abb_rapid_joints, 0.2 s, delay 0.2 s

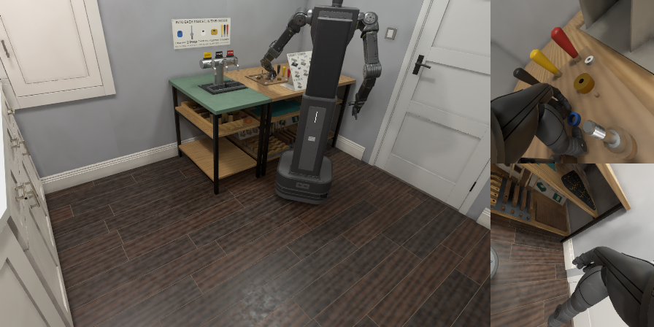R joints -40 14 -1 83 -1 -11 2, 164 -301 661, -7 -18 -98, 99 13 -10, 81, tips 13 -10 103, 18 89 104, 3 90 105, -11 90 102, -24 88 86. L joints 18 32 -6 44 77 -47 -74, 496 416 769, 3 -1 -100, -87 50 -3, 19, tips 13 -18 90, 14 -61 91, 5 -37 62, -9 -33 55, -18 -33 50. Torso joints 863. Base. Camera -2036 72 1515, 82 18 -55, 24 -97 5
T_ROB_R: MoveAbsJ [-39.9,13.6,-0.5,83.5,-1.3,-11.4,2.1], vmax, fine, tool0;
T_ROB_R: g_MoveTo 80.6;
T_ROB_R: Set_thumb [12.6,-10.4,103.3];
T_ROB_R: Set_index [17.7,89.0,104.2];
T_ROB_R: Set_middle [3.4,89.7,105.3];
T_ROB_R: Set_ring [-10.5,90.0,102.2];
T_ROB_R: Set_little [-23.6,87.9,85.7];
T_ROB_L: MoveAbsJ [18.1,32.1,-6.2,43.8,77.0,-46.9,-74.4], vmax, fine, tool0;
T_ROB_L: g_MoveTo 18.8;
T_ROB_L: Set_thumb [13.3,-17.5,90.1];
T_ROB_L: Set_index [14.0,-61.3,91.2];
T_ROB_L: Set_middle [5.2,-36.6,61.9];
T_ROB_L: Set_ring [-8.7,-33.4,55.5];
T_ROB_L: Set_little [-18.3,-32.9,49.7];
Set_torso [862.9];
Set_base [0.0,0.0,0.0];

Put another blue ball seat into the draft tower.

T_ROB_R: Set_thumb [12.5,-10.3,103.3];
T_ROB_R: Set_index [17.8,89.0,104.3];
T_ROB_R: Set_middle [3.3,89.6,105.3];
T_ROB_R: Set_ring [-10.6,89.9,102.2];
T_ROB_R: Set_little [-23.7,87.8,85.8];
T_ROB_L: MoveAbsJ [18.1,32.0,-6.2,43.5,77.0,-46.8,-74.6], vmax, fine, tool0;
T_ROB_L: g_MoveTo 10.2;
T_ROB_L: Set_thumb [14.3,-22.5,90.1];
T_ROB_L: Set_index [14.1,-53.3,91.3];
T_ROB_L: Set_middle [5.2,-36.7,61.2];
T_ROB_L: Set_little [-17.9,-33.4,49.4];
Set_base [-0.1,0.0,0.0];
